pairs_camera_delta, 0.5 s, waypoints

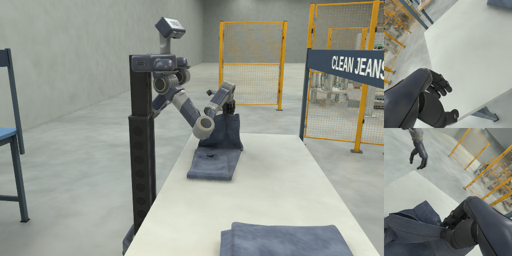R 197 -77 1862, 3 90 44, 14 -44 89, 1, tips 15 35 125, 21 52 126, 3 52 127, -13 47 122, -28 49 109. L 13 -39 2306, 0 97 24, -99 -4 14, 37, tips 15 -21 124, 21 -73 126, 4 -73 126, -12 -73 122, -28 -75 109. Base. Camera 616, 0 -97 -25

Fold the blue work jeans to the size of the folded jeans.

R: position x=+0 y=+0 z=+0 grip=-1 thumb thumb_x=+7 thumb_y=+45 thumb_z=-26 index index_x=-3 index_y=-27 index_z=-14 middle middle_x=+3 middle_y=-17 middle_z=-9 ring ring_x=+0 ring_y=+0 ring_z=+0 little little_x=+0 little_y=+0 little_z=+0 | L: position x=+0 y=+0 z=+0 rotation rx=-0.1 ry=+0.0 rz=+0.0 thumb thumb_x=+0 thumb_y=+0 thumb_z=+0 index index_x=+0 index_y=+0 index_z=-1 middle middle_x=+0 middle_y=+0 middle_z=+0 ring ring_x=+0 ring_y=+0 ring_z=+0 little little_x=+0 little_y=+0 little_z=+0 | base forward=-1 left=-139 turn_left=+0.0
